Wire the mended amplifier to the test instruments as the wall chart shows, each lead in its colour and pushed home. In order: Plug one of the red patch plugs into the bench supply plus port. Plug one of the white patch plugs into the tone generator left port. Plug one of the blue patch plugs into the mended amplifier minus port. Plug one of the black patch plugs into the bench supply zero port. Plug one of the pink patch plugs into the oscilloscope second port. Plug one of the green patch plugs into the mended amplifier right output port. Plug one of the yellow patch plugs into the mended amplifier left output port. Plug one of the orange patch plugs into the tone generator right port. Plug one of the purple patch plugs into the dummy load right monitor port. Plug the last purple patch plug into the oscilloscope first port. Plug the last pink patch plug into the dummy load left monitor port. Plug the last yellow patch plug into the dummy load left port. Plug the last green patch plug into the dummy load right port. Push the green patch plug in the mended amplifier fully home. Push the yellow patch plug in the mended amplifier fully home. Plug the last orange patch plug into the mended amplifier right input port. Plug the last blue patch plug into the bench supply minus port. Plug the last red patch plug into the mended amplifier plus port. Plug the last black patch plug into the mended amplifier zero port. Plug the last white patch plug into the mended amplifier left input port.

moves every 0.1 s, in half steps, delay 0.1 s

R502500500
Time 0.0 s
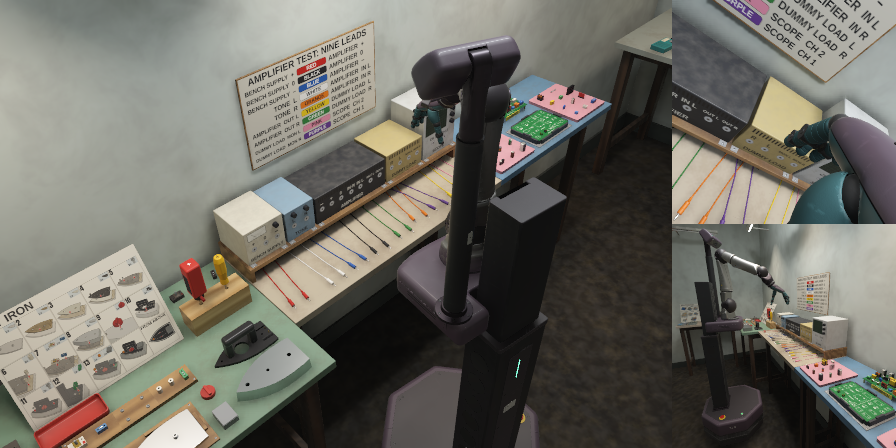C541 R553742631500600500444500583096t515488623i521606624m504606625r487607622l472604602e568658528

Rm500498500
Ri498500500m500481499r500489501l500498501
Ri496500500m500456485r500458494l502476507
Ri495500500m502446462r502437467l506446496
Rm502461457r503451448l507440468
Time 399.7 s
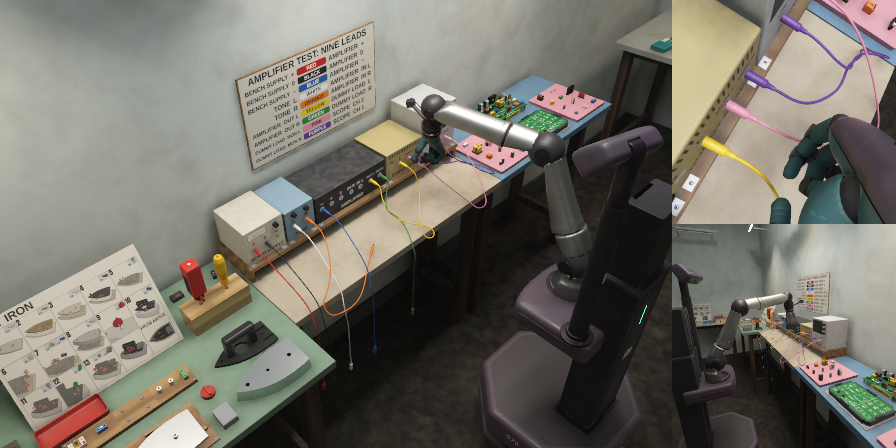C541 R550789656452585479564551557010t517529607i518566608m506543574r490541566l479539559e633742601

R551512384502464466500t500498499
R553514380501462464500
R555516380501462464500
R553518382501462464500
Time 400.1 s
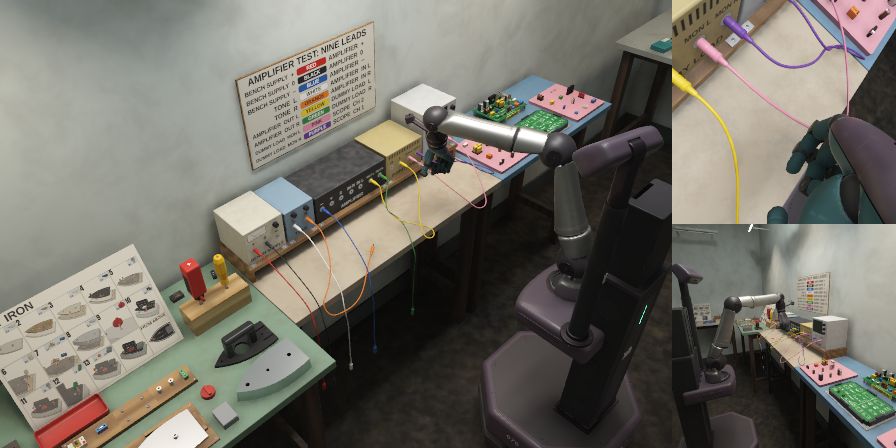C541 R558791639471592473560540569018t517524607i517570607m506543574r490541566l479539559e638737592

R548520387501462464500
R539528396501462464500
R528536408503462463500
R516548423507464463500
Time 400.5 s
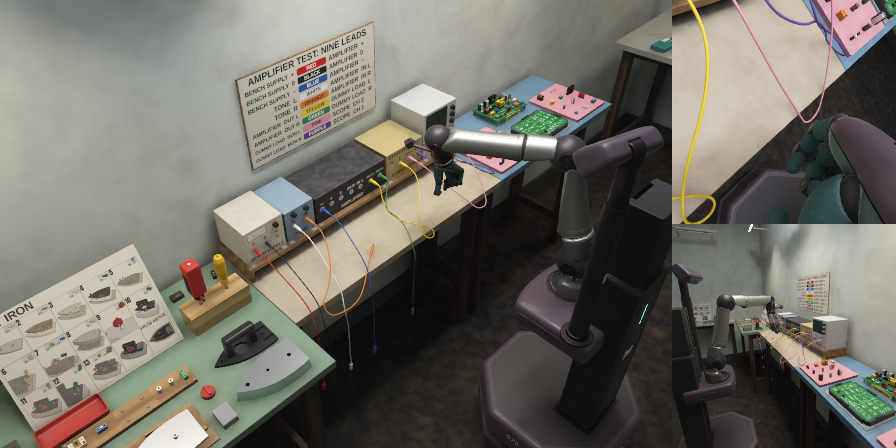C541 R567795621495595470551528581018t517524607i517570607m506543574r490541566l479539559e642735584

R506560437509464462500
R499568446511464462500
R494572450511464462500
R492572453511464462500
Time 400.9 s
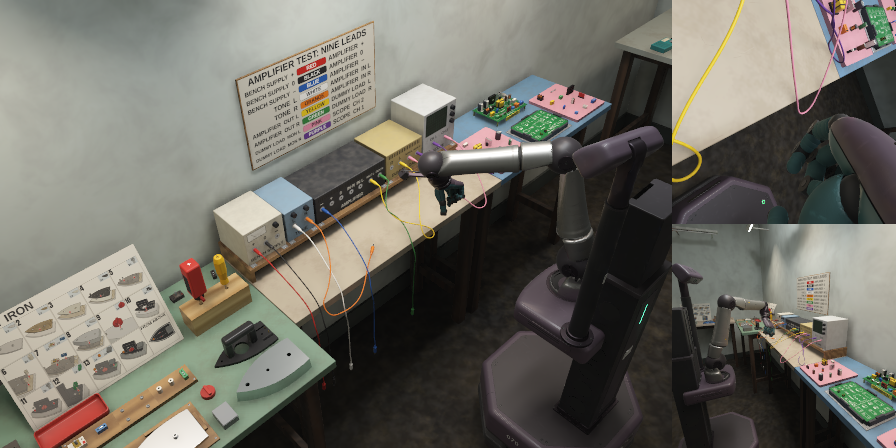C541 R569803610520595476538515591018t517524607i517570607m506543574r490541566l479539559e638735584

R492574453513466462500e430528517
R492574453513466464500
R492576453513466464500
R492576453511466464500
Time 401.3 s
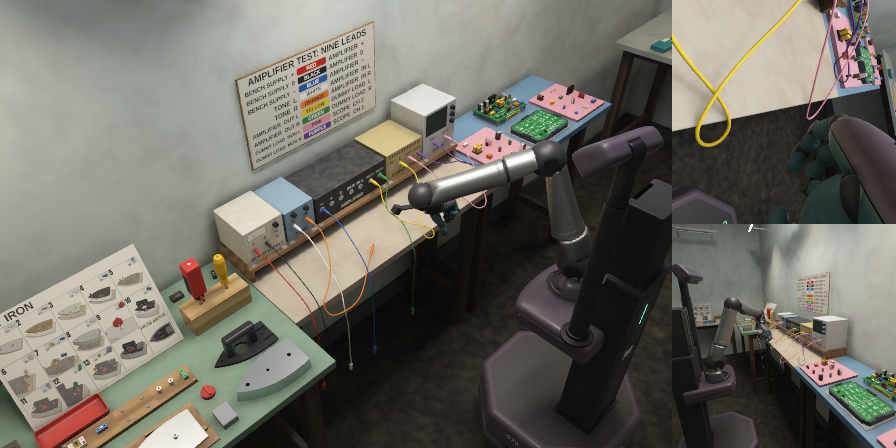C541 R569815603543590488522502598018t517524607i517570607m506543574r490541566l479539559e627739586

R492576453511464462500
R492578453513464462500e417540468
R492580455513464464500e419540450
R493586461514464466500e422542440
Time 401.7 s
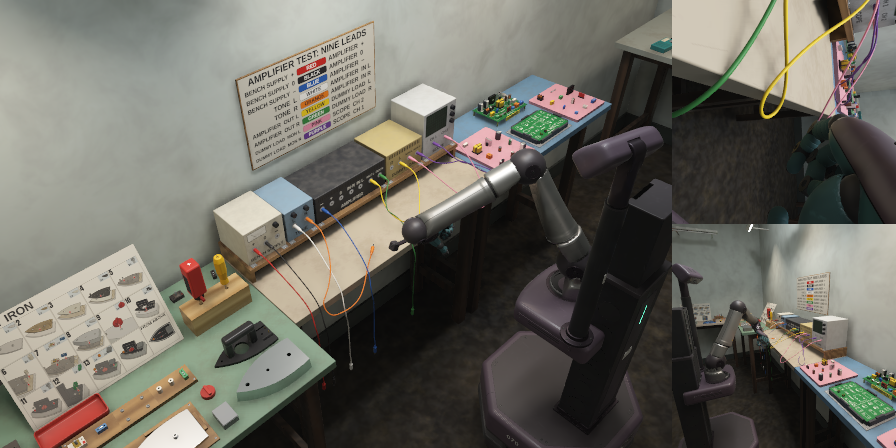C541 R568826596561579504503493600018t517524607i517570607m506543574r490541566l479539559e615745585

R490592467514462470500e423546437
R489600475514460472500e424554443
R485606480515458474500e423562452
R484612484515456476500e424572459
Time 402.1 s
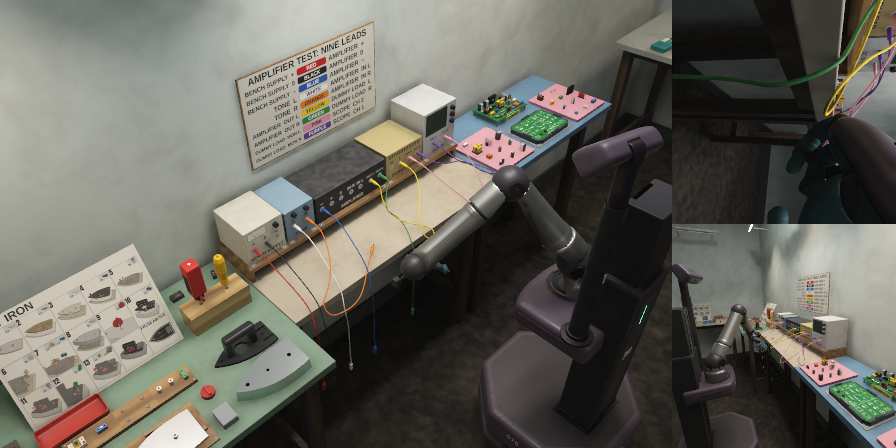C541 R566840591571566523481487597018t517524607i517570607m506543574r490541566l479539559e602752576

R484614488515456478500e425580463
R484616488515454478500
R485618490515454478500
R485618490515454478500
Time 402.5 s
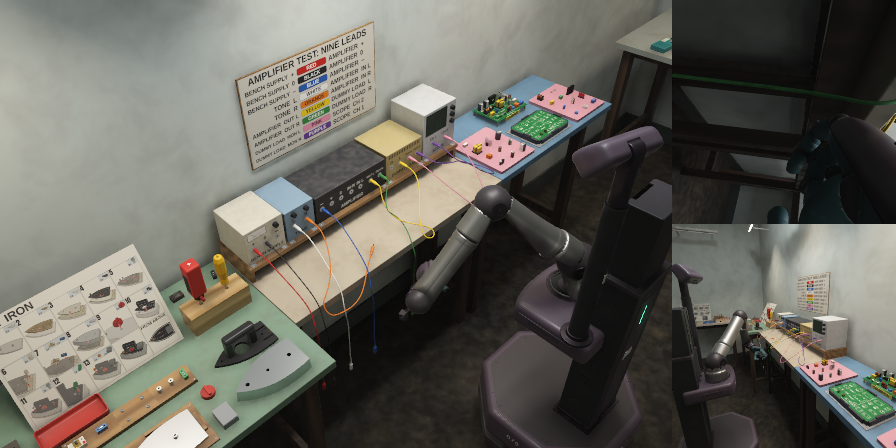C541 R563857590571554545457483588018t517524607i517570607m506543574r490541566l479539559e591764570

R485618490515454478500
R481614490513454478500e448602454
R472610487511454478500e454604456
R460602485511454478500e462600457
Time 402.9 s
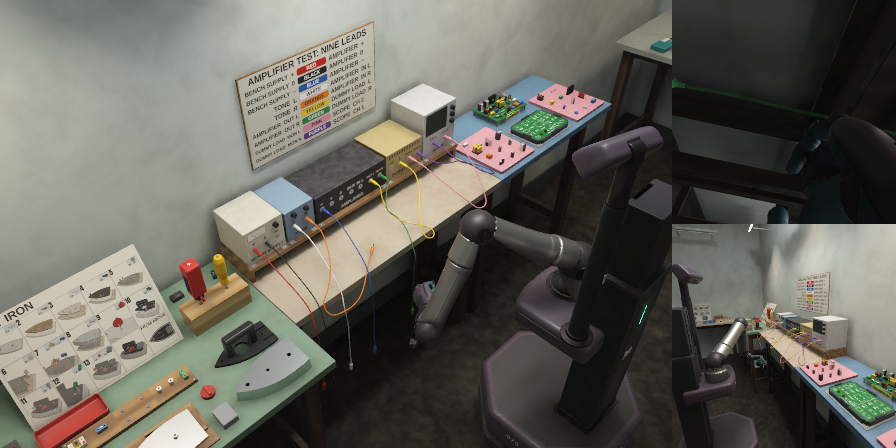C541 R560877589562539568432484571018t517524607i517570607m506543574r490541566l479539559e579783560

R445594481509454479500
R430584477507452479500
R418574474503452477500
R410570471503452477500
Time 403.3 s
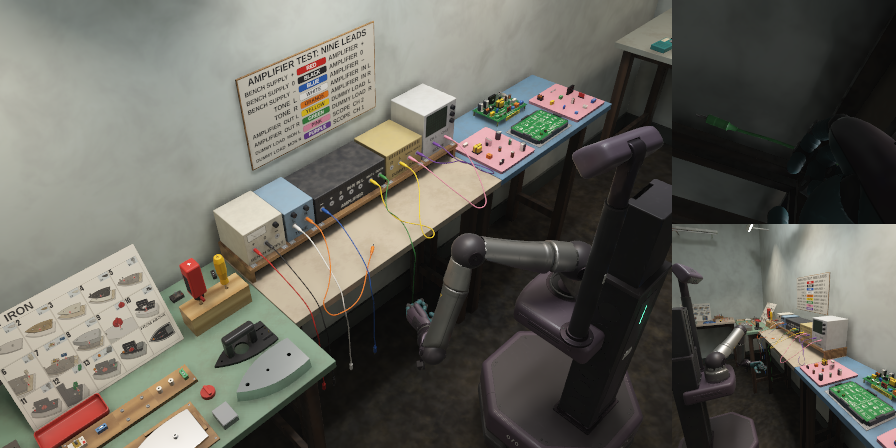C541 R552890587549529582417489554018t517524607i517570607m506543574r490541566l479539559e576794555

R410564471501454480500
R433546481502466486500
hold
R483508496
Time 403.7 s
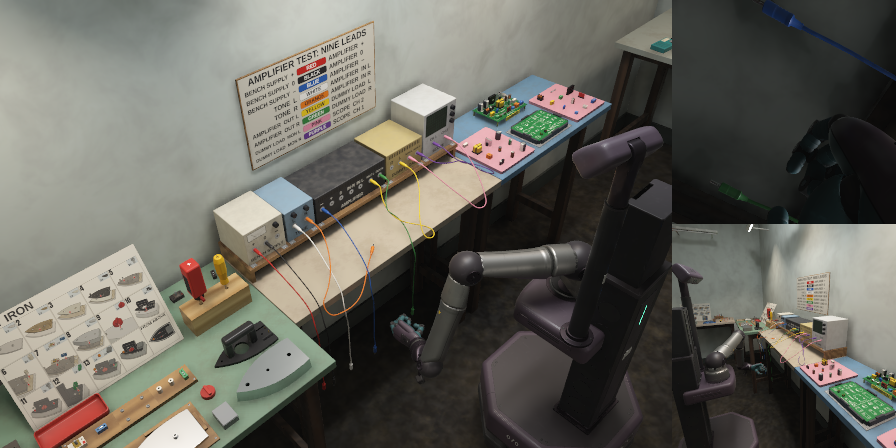C541 R537901583530522593405499531018t517524607i517570607m506543574r490541566l479539559e574805549

hold
hold
hold
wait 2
R502496500
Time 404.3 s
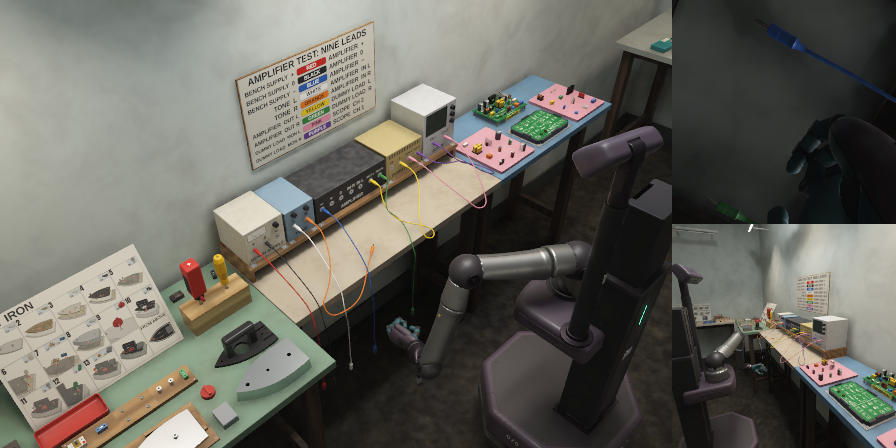C541 R535902583528522593404500529018t517524607i517570607m506543574r490541566l479539559e574806549

hold
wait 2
R513504521500488498500e500490512
R525510539500476498500e500486514
R538516558500466498500e500482516
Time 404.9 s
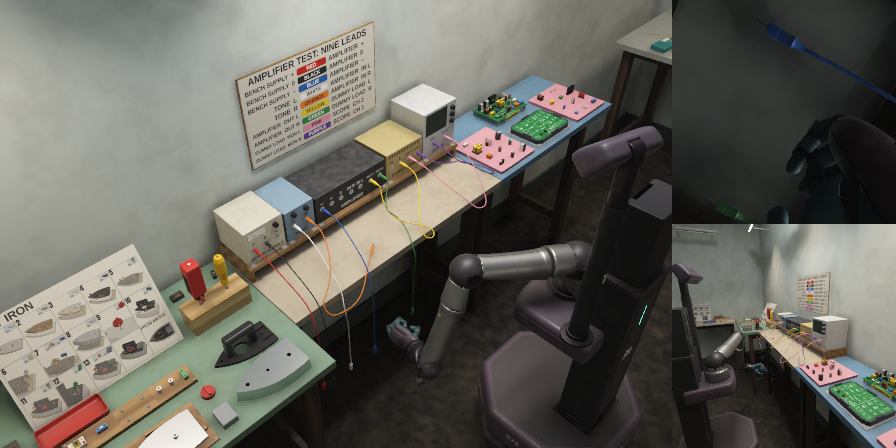C541 R535902583527522594404500528018t517524607i517570607m506543574r490541566l479539559e574805549

R542518561500462498500e500484516
R545518565499462496500
R542518561498464496500
R532512546498474498500
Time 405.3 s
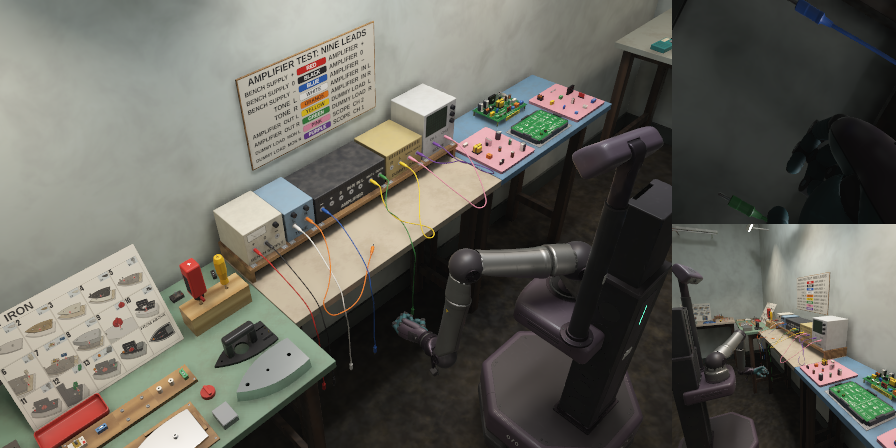C541 R540905593509522597400501509018t517524607i517570607m506543574r490541566l479539559e574803552

hold
R509502511500494500500
hold
hold
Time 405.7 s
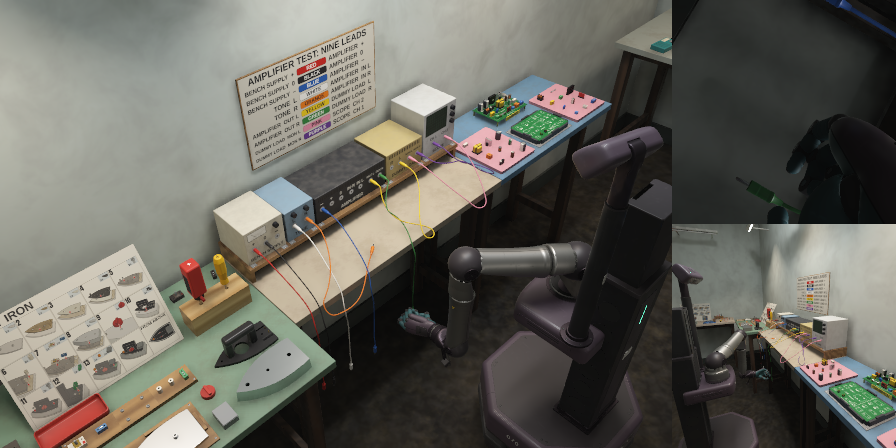C541 R544906599499523597400502498018t517524607i517570607m506543574r490541566l479539559e574803553

hold
R500502512492500501500t500502500i500499500
R499504522484500502500t500503499i500498499m500500499
R498506533482500502500t500504500i500496501m500501500
